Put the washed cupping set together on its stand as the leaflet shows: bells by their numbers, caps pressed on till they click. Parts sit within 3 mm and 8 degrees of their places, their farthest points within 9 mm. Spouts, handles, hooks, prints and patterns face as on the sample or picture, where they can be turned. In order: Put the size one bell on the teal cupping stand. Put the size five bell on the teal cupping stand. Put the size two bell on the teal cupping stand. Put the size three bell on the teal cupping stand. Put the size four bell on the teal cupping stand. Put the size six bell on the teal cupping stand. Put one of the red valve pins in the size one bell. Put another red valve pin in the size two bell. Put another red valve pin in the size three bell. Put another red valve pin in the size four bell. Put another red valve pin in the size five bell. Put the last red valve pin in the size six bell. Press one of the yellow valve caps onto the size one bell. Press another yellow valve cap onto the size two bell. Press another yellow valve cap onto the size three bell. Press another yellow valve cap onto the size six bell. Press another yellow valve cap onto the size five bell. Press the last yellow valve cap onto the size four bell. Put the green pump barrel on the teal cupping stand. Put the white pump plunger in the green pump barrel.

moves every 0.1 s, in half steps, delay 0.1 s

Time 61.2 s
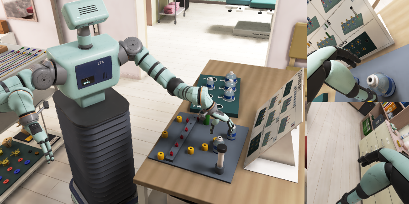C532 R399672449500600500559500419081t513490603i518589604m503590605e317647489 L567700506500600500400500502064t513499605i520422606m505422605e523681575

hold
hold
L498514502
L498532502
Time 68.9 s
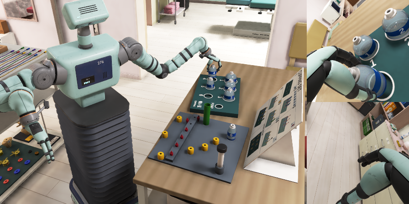C532 R400672449500600500559500419081t513490603i518589604m503590605e317647489 L590708671499600499400499499045t513498605i520441605m505440605e506697652

hold
hold
hold
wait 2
L496496499
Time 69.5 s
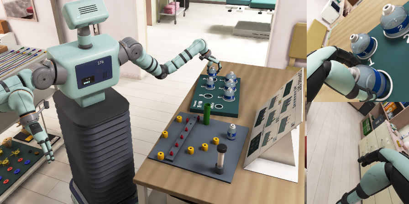C532 R400672449500600500559500419081t513490603i518589604m503590605e317647489 L590710671499600499400499499045t513498605i520441605m505440605e505698652

hold
hold
hold
L500506500
L500516500502500498500
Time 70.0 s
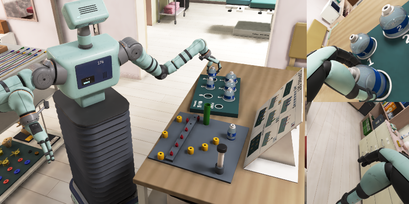C532 R400672449500600500559500419081t513490603i518589604m503590605e317647489 L590710670499600499400499499045t513498605i520441605m505440605e505698652

L500516500
L498514500
L498516500
L498514502
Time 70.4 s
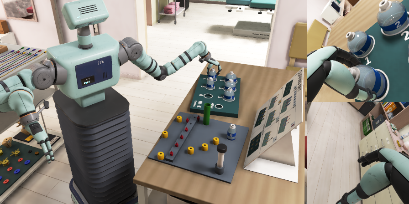C532 R400672449500600500559500419081t513490603i518589604m503590605e317647489 L590714670500600500400500499045t513498605i520441605m505440605e503699651

L498506502
hold
hold
Lt501490500i499506499m500503499
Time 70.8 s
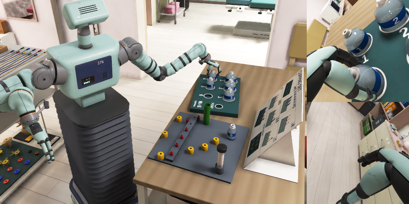C532 R400672449500600500559500419081t513490603i518589604m503590605e317647489 L590716670500600500400500499045t513498605i520441605m505440605e503700651

Lt500497500i500502500m500501500
L498498500t500501500i500499500m500499500
Lt500501500i500499500
Lt500502500i500498500m500498500
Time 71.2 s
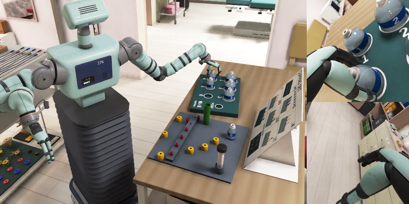C532 R400672449500600500559500419081t513490603i518589604m503590605e317647489 L590716670500600500400500499047t512500605i520440605m505439605e503700651

Lt500502500i500498500m500497500
Lt500505500i500493500m500493500
Lt500504500i500488500m500488500
Lt500501500i500487500m500488500
Lt500498500
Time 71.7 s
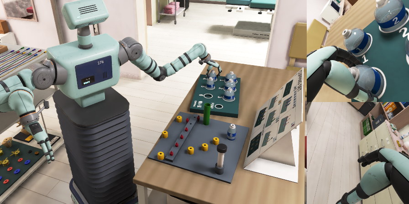C532 R400672449500600500559500419081t513490603i518589604m503590605e317647489 L590716670500600500400500499060t512504605i520432606m505432605e503700651

L498492502t500497500
L498478502t500496500
L498460500t500496500
L498446500t500496500e517486503
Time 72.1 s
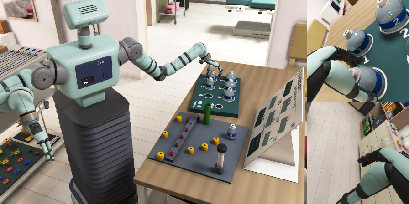C532 R400672449500600500559500419081t513490603i518589604m503590605e317647489 L590715670500600500400500499065t512501605i520424605m505424605e503699651

L498442498e521484502
L498448482t500499500
L499458462500502500500t500498500i500502500m500503500
L497466435500504500500t500496500i500504500m500504500
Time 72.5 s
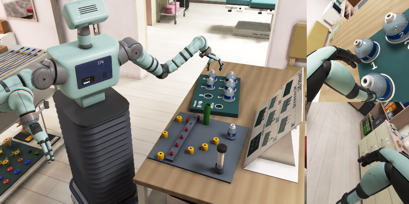C532 R400672449500600500559500419081t513490603i518589604m503590605e317647489 L590704669500600500400500499061t513498605i520424605m505424605e507697652

L497476415500506500500t500499500i499500500m500501500
L497484403500510500500t500495500i500502500m500502500
L498490396498512500500t500499500i500502500e512514457
L497492394498510500500t500498500i500501500e513514453
